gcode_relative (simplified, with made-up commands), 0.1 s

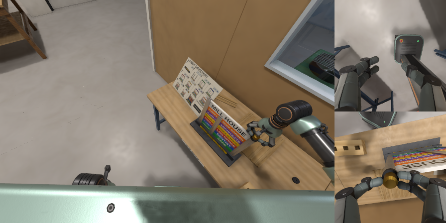R 384 -429 327, 0 0 -100, 87 49 0, 27, tips 0 -22 129, 12 22 131, -12 21 131. L 152 251 241, 0 3 -100, -4 -100 -3, 49, tips 0 34 146, 12 -32 146, -12 -32 146. Base. Camera 121 0 943, 55 1 -83, 2 -100 0

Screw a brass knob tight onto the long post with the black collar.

T1 G91 G1 X0.0 Y0.0 Z0.0 A0.0 B0.0 C11.9 S26.9
T2 G91 G1 X0.0 Y0.0 Z0.0 A0.0 B0.0 C0.0 S49.6
